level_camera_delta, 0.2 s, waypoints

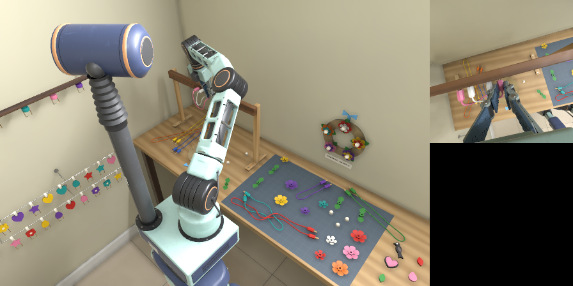R -79 776 1269, 19 96 20, 72 0 -70, 14. Base. Camera 1123, -5 65 76, 100 7 0

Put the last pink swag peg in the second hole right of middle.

R510500512501500500486 B500500500
